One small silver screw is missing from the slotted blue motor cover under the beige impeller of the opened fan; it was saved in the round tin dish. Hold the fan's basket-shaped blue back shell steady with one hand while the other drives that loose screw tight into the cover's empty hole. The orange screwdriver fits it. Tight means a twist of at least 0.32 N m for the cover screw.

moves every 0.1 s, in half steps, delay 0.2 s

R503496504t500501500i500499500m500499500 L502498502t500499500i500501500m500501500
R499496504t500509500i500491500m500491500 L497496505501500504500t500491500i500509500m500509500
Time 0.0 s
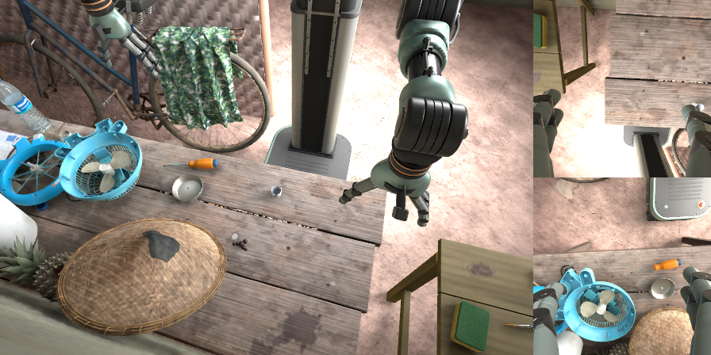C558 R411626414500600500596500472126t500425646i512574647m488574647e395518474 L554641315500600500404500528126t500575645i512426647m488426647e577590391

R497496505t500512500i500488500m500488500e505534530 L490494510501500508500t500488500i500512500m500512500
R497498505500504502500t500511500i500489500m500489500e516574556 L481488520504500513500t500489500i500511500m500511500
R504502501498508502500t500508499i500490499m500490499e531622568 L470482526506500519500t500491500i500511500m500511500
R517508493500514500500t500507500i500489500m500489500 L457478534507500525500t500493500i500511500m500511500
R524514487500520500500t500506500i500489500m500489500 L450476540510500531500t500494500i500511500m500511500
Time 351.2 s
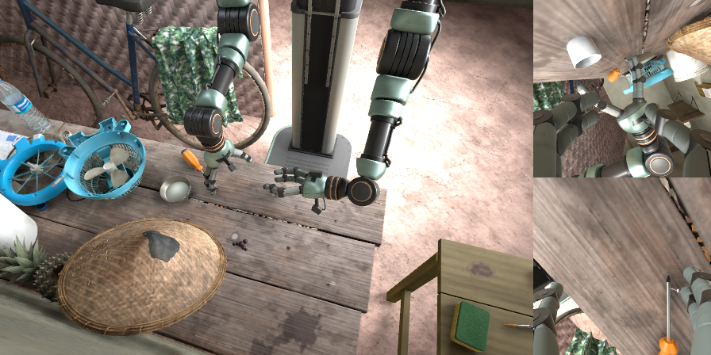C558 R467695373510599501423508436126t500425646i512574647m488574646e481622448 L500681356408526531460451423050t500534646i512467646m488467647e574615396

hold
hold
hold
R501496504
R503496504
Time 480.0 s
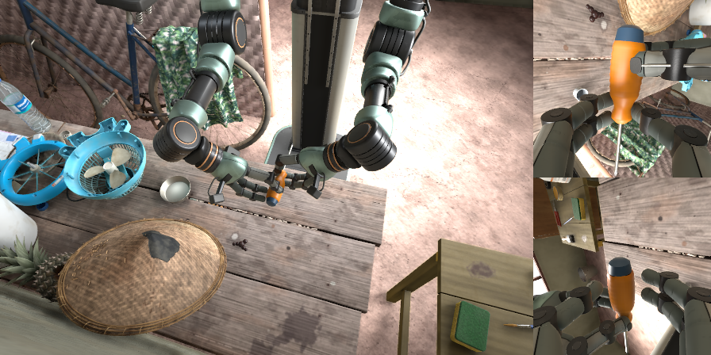C558 R496653334570571490433570522042t500470645i512529647m488529647e472610418 L506656345432570521432429519014t500516645i512485647m488484646e570619409

R486484502
R494492503
hold
hold
R500498502
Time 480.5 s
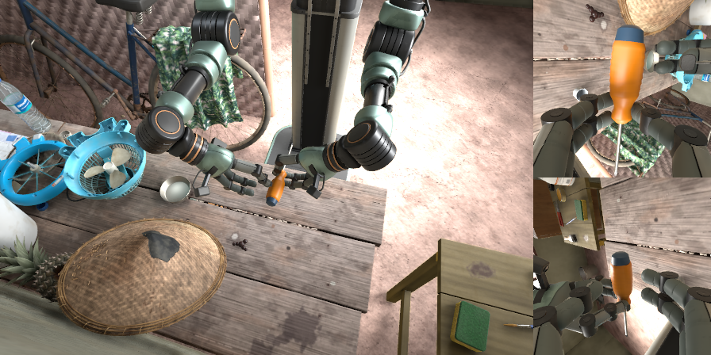C558 R492648335570571490433570523042t500470645i512529647m488529647e470610418 L506656345432570521432429519014t500516645i512485647m488484646e570619409

R495498505498498502500t500501500i500498500m500498499
R484500513497494509500t500505499i500496499m500495499
R470502526495490517500t500501501i500499500m500499500
R456504536490484524500m500501500
R440506550487480531500t500498501
R427508558485474539500
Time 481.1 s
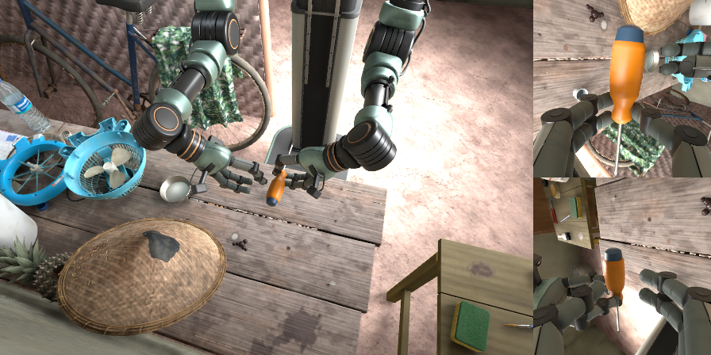C558 R487649338564576491426565517037t500473645i512527646m488526646e469612421 L506656345432570521432429519014t500516645i512485647m488484646e570619409

R420510563484472544500 L502498502496502501500
R416510566484470546500 L506496501492508501500
R415512568484470546500 L510494500487514504500
R414512566484470546500 L514492498479520506500
R416512566484470546500 L518492497473526507500
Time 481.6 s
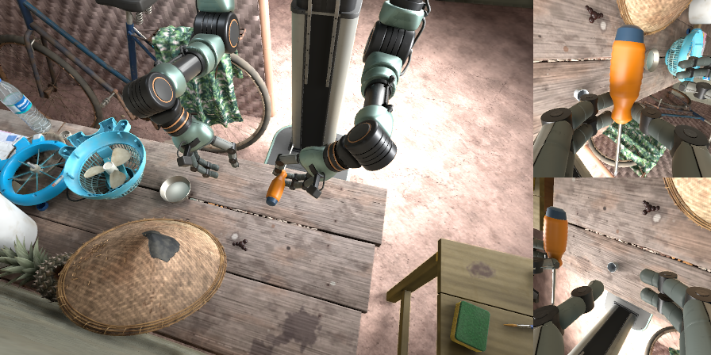C558 R464653355531594490406530486040t500471646i512527647m488528646e467618435 L507656345432571521435429527014t500516645i512485647m488484646e571619409

R416512566484470546500 L522490496469534510500
R417512568484472546500 L526488497465538510500
R415514568482472548500 L528488495461540511500
R417514568484472546500 L526488497461538511500
R415514570484470548500 L526488495461540511500
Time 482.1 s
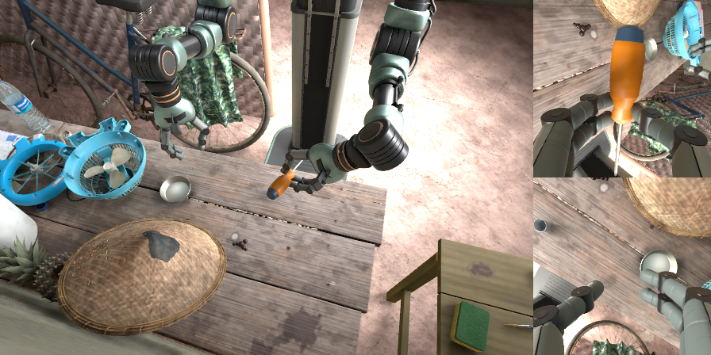C558 R440656372495598479409486460040t500471646i512527647m488528646e462623459 L513654344432571520454438563014t500516645i512485647m488484646e575620408

R415514568484470546500 L526490495463540511500
R415514568482472546500 L526490495463540511500
R414514566482472546500 L528490495462538513500
R413516569482470546500 L528488495462540513500
R416514566484472546500 L528488495463538511500
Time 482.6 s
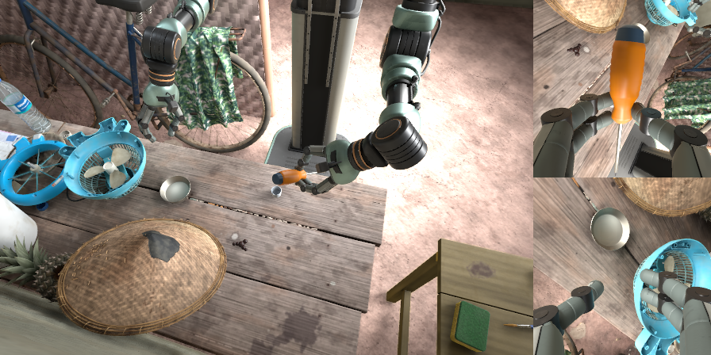C558 R419660388466586461434449445040t500471646i512527647m488528646e445612493 L518652342433571520484459590014t500516645i512485647m488484646e581620406

R416516566482472546500 L526490495463538511500
R429524547484476537500 L524492496467534510500
R449536519490482524500 L520492496473528509500
R467536498494490513500 L516492497479522506500
R482530489 L512494498485516505500
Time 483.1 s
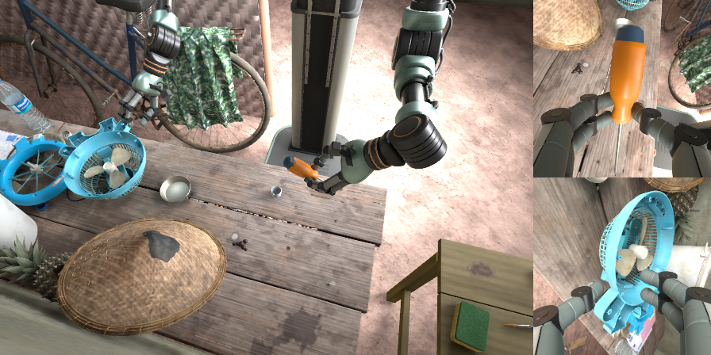C558 R398665402450563441472423442040t500471646i512527647m488528646e432594508 L525650341432571520518490598014t500516645i512485647m488484646e587620405

R494516491 L508496499492508503500
R499506496 L504498501
hold
L501498504500500500500
hold
